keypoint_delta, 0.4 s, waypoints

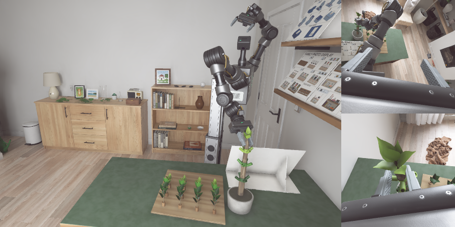R 387 447 967, 18 62 -77, -97 0 -23, 31. L 471 -146 1555, -60 59 -54, -79 -35 50, 110. Base. Camera 1627, 0 29 96, 100 -1 0

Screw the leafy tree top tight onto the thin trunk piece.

R439500458590500604637500551 L495500500501501501501500501 B500500500
